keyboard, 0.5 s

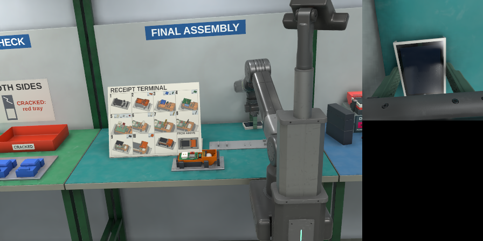R 339 825 2026, 0 100 -1, 4 -1 -100, 75. Base. Camera 840, -3 36 93, 100 7 0

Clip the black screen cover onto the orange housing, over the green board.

> a7 r55 s12 x10
